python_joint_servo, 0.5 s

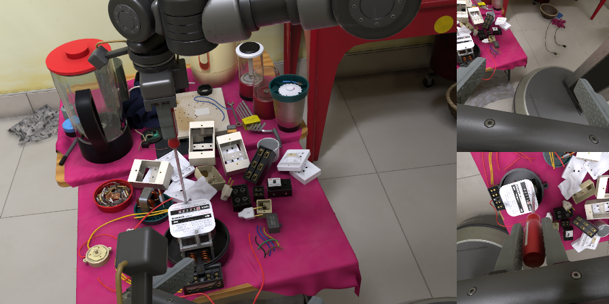R joints 11 2 13 78 21 -89 142, 458 -379 291, 0 0 -100, 5 -100 0, 23. L joints 59 28 -103 84 -37 33 -154, 369 45 428, -45 -74 -49, -87 50 5, 110. Torso joints 773. Camera 371 296 808, -1 -75 -66, -99 8 -9
right.servo_j([0.187, 0.036, 0.232, 1.357, 0.371, -1.547, 2.487])
right.gripper.move(0.023)
left.servo_j([1.030, 0.490, -1.795, 1.473, -0.647, 0.568, -2.681])
left.gripper.move(0.110)
torso.move(0.773)

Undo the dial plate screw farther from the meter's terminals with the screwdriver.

right.servo_j([0.188, 0.037, 0.230, 1.354, 0.374, -1.544, 2.486])
right.gripper.move(0.000)
